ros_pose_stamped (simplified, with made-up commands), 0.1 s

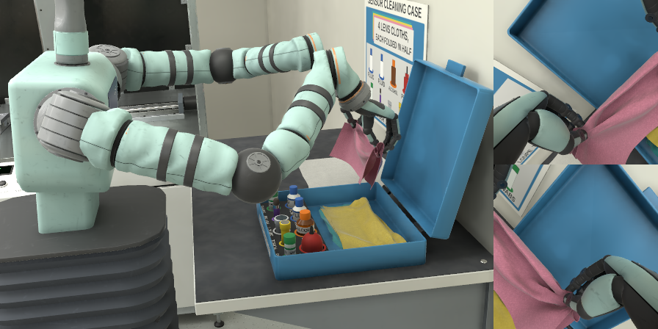R 630 -99 190, 3 1 -100, 100 1 3, 0, tips 15 37 102, 18 48 105, 3 44 103. L 632 81 190, 4 0 -100, -100 1 -4, 0, tips 13 -37 102, 19 -47 105, 3 -44 104. Base. Camera 247 -1213 591, 9 94 -34, 99 -12 -7
right_pose: {position: {x: 0.6303, y: -0.0987, z: 0.1904}, orientation: {x: 0.705, y: 0.709, z: 0.014, w: 0.009}}
right_gripper: {position: 0.0000}
right_thumb: {thumb_x: 0.0147, thumb_y: 0.0374, thumb_z: 0.1019}
right_index: {index_x: 0.0181, index_y: 0.0484, index_z: 0.1051}
right_middle: {middle_x: 0.0031, middle_y: 0.0444, middle_z: 0.1030}
left_pose: {position: {x: 0.6319, y: 0.0809, z: 0.1898}, orientation: {x: -0.705, y: 0.709, z: -0.013, w: 0.013}}
left_gripper: {position: 0.0000}
left_thumb: {thumb_x: 0.0134, thumb_y: -0.0375, thumb_z: 0.1021}
left_index: {index_x: 0.0186, index_y: -0.0469, index_z: 0.1048}
left_middle: {middle_x: 0.0031, middle_y: -0.0440, middle_z: 0.1036}
base: {forward: 0.0000, left: 0.0000, turn_left: 0.000}

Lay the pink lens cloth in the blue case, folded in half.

right_pose: {position: {x: 0.6307, y: -0.0982, z: 0.1903}, orientation: {x: 0.705, y: 0.709, z: 0.013, w: 0.009}}
right_thumb: {thumb_x: 0.0149, thumb_y: 0.0500, thumb_z: 0.0956}
right_index: {index_x: 0.0169, index_y: 0.0354, index_z: 0.0997}
right_middle: {middle_x: 0.0039, middle_y: 0.0426, middle_z: 0.1022}
left_pose: {position: {x: 0.6323, y: 0.0813, z: 0.1896}, orientation: {x: -0.705, y: 0.709, z: -0.014, w: 0.012}}
left_thumb: {thumb_x: 0.0155, thumb_y: -0.0522, thumb_z: 0.0952}
left_index: {index_x: 0.0172, index_y: -0.0353, index_z: 0.0995}
left_middle: {middle_x: 0.0035, middle_y: -0.0401, middle_z: 0.1016}
base: {forward: -0.0030, left: -0.0393, turn_left: -0.005}
